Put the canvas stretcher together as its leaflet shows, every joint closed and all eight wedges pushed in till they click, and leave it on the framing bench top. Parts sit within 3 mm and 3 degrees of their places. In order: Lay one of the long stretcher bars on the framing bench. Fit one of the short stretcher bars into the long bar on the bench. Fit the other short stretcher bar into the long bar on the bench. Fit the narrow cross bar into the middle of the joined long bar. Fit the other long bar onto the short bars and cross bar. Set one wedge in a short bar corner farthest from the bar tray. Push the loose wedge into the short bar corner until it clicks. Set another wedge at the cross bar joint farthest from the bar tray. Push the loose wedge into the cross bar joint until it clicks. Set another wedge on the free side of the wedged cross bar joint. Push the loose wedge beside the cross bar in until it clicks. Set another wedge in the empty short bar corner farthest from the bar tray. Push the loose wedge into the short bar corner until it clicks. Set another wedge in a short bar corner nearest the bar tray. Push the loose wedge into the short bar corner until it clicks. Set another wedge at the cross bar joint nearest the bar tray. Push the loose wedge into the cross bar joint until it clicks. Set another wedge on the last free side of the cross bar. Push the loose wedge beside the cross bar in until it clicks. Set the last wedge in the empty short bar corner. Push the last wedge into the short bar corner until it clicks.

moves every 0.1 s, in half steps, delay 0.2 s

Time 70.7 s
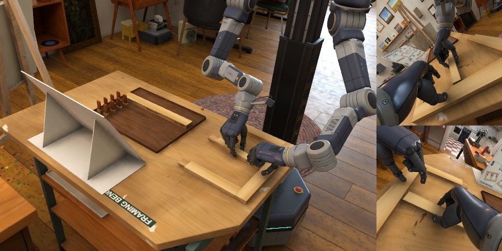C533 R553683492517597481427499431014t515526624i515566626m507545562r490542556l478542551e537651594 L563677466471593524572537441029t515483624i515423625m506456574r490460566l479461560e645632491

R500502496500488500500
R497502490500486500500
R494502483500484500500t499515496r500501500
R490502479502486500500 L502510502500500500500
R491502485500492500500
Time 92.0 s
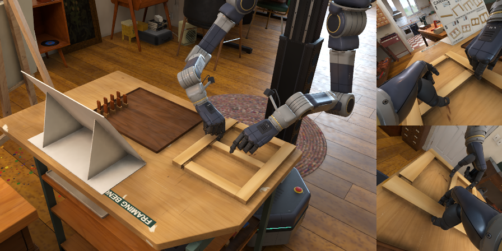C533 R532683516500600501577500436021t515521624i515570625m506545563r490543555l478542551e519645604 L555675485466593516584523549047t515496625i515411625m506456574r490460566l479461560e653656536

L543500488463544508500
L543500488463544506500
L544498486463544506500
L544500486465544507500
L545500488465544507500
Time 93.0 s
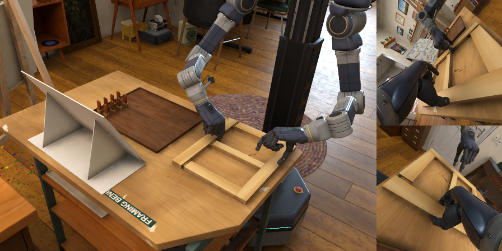C533 R532683516500600501577501436021t515521624i515570625m506545563r490543555l478542551e519645604 L577675477453587485582536455047t515496625i515411625m506456574r490460566l479461560e663653531

L495524508498502500500
L493508507
L495500506
L498498504
L500498504
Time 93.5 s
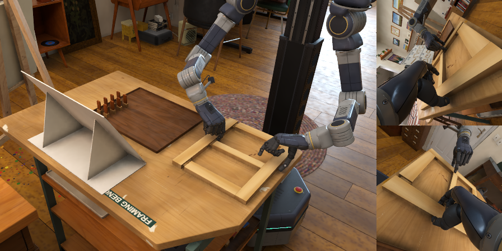C533 R532683516500600501577501436021t515521624i515570625m506545563r490543555l478542551e519645604 L578680477451586484579535449047t515496625i515411625m506456574r490460566l479461560e663654532

hold
hold
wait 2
R502500498
R507500495
R511498493
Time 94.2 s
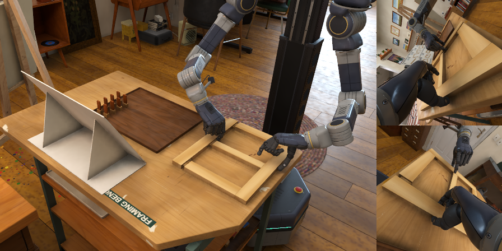C533 R532684516500600501577501436021t515521624i515570625m506545563r490543555l478542551e519645604 L578680477452586484579535449047t515496625i515411625m506456574r490460566l479461560e662654532

R511498493
R513500493498498500500
R513500493
R513498495
hold
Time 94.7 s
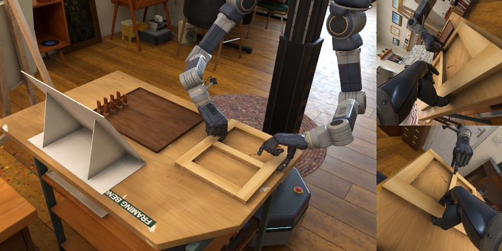C533 R534684514500600500577500436022t515521624i515570625m506545563r490543555l478542551e520645602 L578680477452586484579535449048t515496625i515411625m506456574r490460566l479461560e662654532

R506500499500500500500 Lt501497500
hold
hold
Lt501495500
Lt502495500
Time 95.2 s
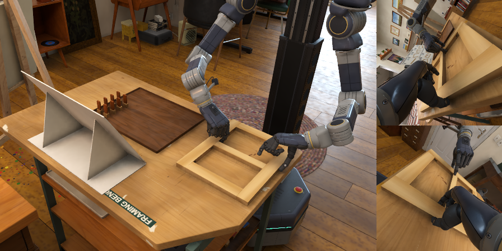C533 R535684513500600501577501436022t515520624i515569625m506545563r490543555l478542551e520644602 L578680477452586483579534449049t514498624i515411625m506456574r490460566l479461560e663654532

Lt502494500
hold
R502498502500500500500
Lt502494501
Lt502493501
hold
R500498502
Lt502493500
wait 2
Rt501518496i502486496
R504500502t500509499i501493499 L500498502
Rt500499500i500501500 L502498500
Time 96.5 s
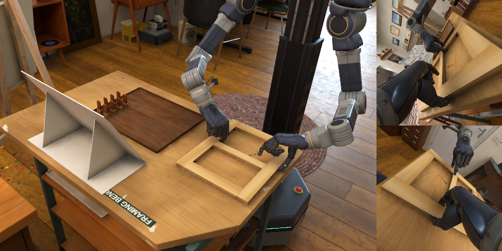C533 R535683513500600501577501436022t515520624i515569625m506545563r490543555l478542551e520644602 L578680477452586483579534449047t515496624i515411625m506456574r490460566l479461560e663654532

Rt500498500i500502500 L504498498
Rt500498500i500503500 L506498499
Rt501497500i500504500
Rt501496500i500506500m500499503r500498502l500499502
Rt501497500i500505500m500499506r500499504l500499503 Lt500499501
Rt500501500r500498507l501498506
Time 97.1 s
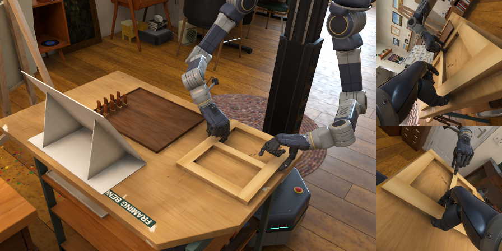C533 R535684513500600501577501436029t515515624i515573625m506545563r490543556l478542551e520645602 L579680476451586484579535449044t516492624i515411625m506456574r490460566l479461560e663653532

Rm500500506l501499503 Lt499500500
Rm500500506r500500504l500500502 Lt499501500
R500492500t500505500i500496500m500500505r500499504l501499504 L506498503500502498500t499506500i500495500
R500456502t500512500i500488500 L531492511502506480500t499515499i500487499
R497422506498500500500t500509499i500492499r500499501l501499502 L558484520504510460500t500515499i500488499
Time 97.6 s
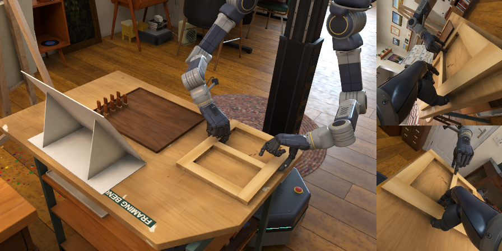C533 R535684513500600501577501436030t515516624i515577625m506544572r490541563l478540556e520644602 L579680476452586484579535449045t515493625i515411625m506456574r490460566l479461560e663653531

R475426526493500505500t502523495i503479495m500500497r500501498l500500498 L572478525507512452500
R447448547487500511500t503533487i505469487r500500497 L574478525507512452500
R421470571480500516500t499497501i499502501m500500501r500500501l500500501 L572480527507512450500
R403486585478500518500t499494503i498507504m500500502e520520582 L568484525505512452500e531464451
R399492588478500520500t499487505i497513505e528518581 L548502519503510466500
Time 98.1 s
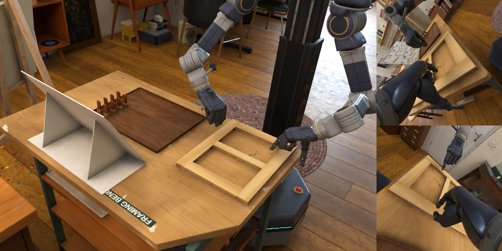C533 R527668519494600493577500436000t517542619i518552620m507544571r490540563l478539557e518645610 L596676482485598491581507442067t515510624i515398624m506456574r490460566l479461560e672647522

R399494588476500522500m500500501 L527520511504506480500
R397494588476498522500 L514524505
R397494588478498520500 L506518503
R397494588478500520500 L500510502
R397494590476500522500
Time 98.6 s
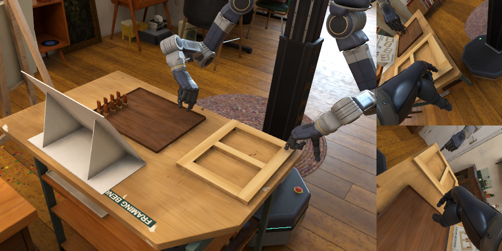C533 R498665542476592470577500436011t515528625i515565626m507544574r490540566l478539559e528650628 L606679485507600495577492437068t515510624i515398624m506456574r490460566l479461560e674644519

R397496588476500522500e507494535
R397496588478500520500e495488534 Li501499500
R395494588478500520500e485484529
R397494586476500522500e477480526
R399494586476500522500e471476525
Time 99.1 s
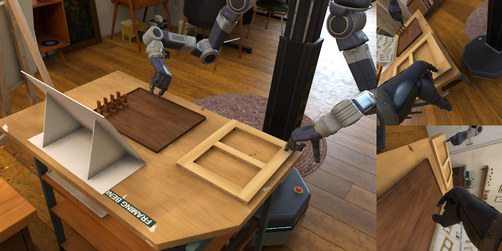C533 R469664565460577451577500436012t515528625i515565626m507544574r490540566l478539559e529648637 L606680485506600495577492437067t515510624i515398625m506456574r490460566l479461560e674644519

R402496581478502520500e464470523
R420510552484502517500
R442524518491500511500
R461532492495500506500 Li501500500
R474534479 Li500501500
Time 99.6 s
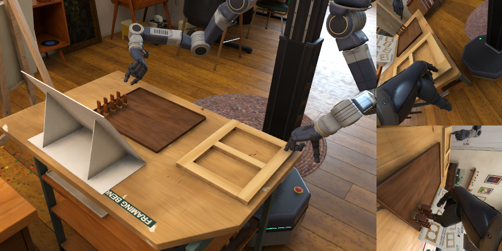C533 R444664583448559438577500436012t515528625i515565626m507544574r490540566l478539559e520641641 L606679486506600495577492437068t515510624i515398625m506456574r490460566l479461560e674645519

R488524483 Li500502500
R495510491 Li500503501
Li500504501
Li500506501
Li500507501
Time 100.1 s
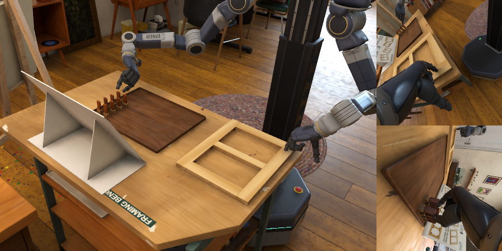C533 R438670579448557437577500436012t515528625i515565626m507544574r490540566l478539559e517640638 L606679486506600495577492437067t515509624i515398625m506456574r490460566l479461560e674645519

Li500507502
Li500508502
Li501509502
R504498498 Li501509502
Li501509502
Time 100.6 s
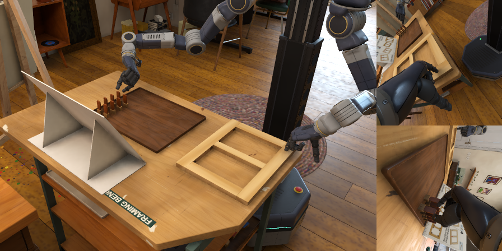C533 R438670580447557437577500436012t515528625i515565626m507544574r490540566l478539559e517640638 L606679486506600495577493437066t515509624i515401625m506456574r490460566l479461560e674645519

Li501509502
hold
hold
R496502496
R493508491498500498500
R491510487 Li500506501
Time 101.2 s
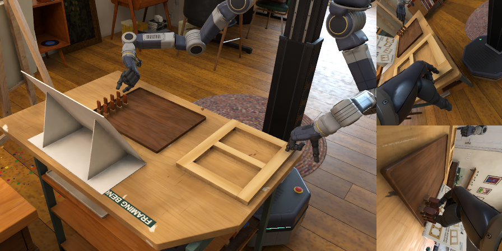C533 R438670579447557437577500436012t515528625i515565626m507544574r490540566l478539559e517640638 L606679486505600495577493437064t515509624i515405627m506456574r490460566l479461560e674645519

R491510487
R495506489 Li500505501
R498502496
hold
Li500504500
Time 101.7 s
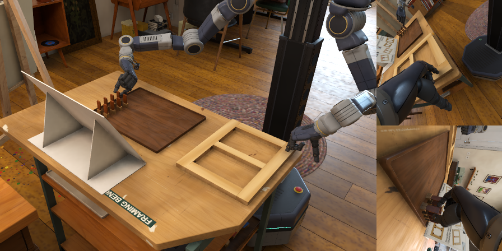C533 R436673576448557437577499436012t515528625i515565626m507544574r490540566l478539559e514638636 L606679486505600496577493437064t515509624i515405627m506456574r490460566l479461560e674645519

Rt500507500i501495500 Li500503500
Ri501494500
Rt500504499i500496499
Rt500506498i500495498m500500499
Rt501510497i501491497m500500497r500500497l501500498
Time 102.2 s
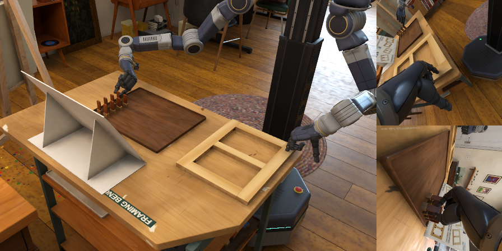C533 R436673576448557437577499436006t515532625i516562626m507544574r490540566l478539559e514638636 L606679486506600495577493437064t515509624i515404626m506456574r490460566l479461560e674645519

Rt501513496i502489496 Li501505501
Rm500500497r500500497l501500497
Ri502489497m500500497r500500497l501500497
Rm500500497 Li500506501
Rm500500497r500500497l500500498
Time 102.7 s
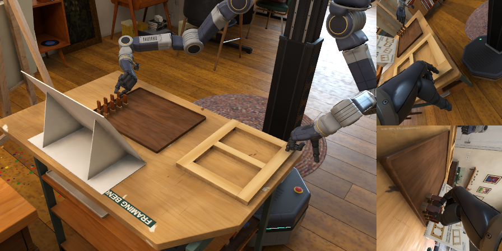C533 R436673576448557437577499436004t515533624i516561625m507544570r490540562l479539556e514638636 L606679486506600495577493437064t515509624i516404626m506456574r490460566l479461560e674645519

Rm500500497r500501497l500500498
Li501506501
Rm500500497r500501497l500501498 Li501507501
hold
Rm500500497r500501498
R502492498m500501498l500501499
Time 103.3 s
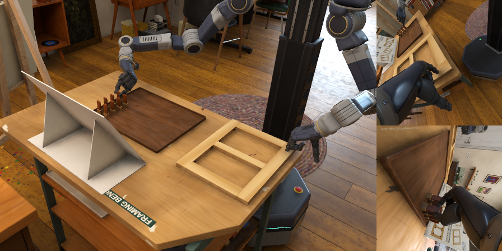C533 R435673576448557437577499436004t515534624i516562626m507544565r490541558l479540553e514638636 L606679486506600496577493437064t515509624i516405626m506456574r490460566l479461560e674645519

R502460498
R504426498t501510497r499501499l500501499
R513416495502500496500e498492516 Li500506501
R529428487503504492500e507500515
R564460462506510480500e532524505
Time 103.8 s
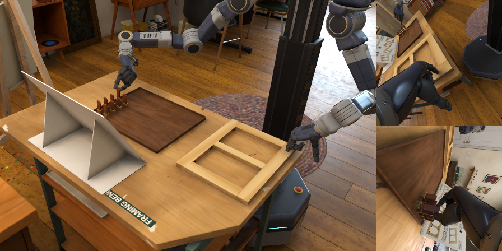C533 R436663576448558437577499436005t515534624i516562626m507545563r490542556l478541551e514637638 L606679486505600496577493437063t515509624i516406626m506456574r490460566l479461560e674645519

R598490441511516469500e553542493
R615504431514520465500e560546484
R619506431514520463500e558542480
R619506431512520463500e553536475
R617508431512520463500e547532472
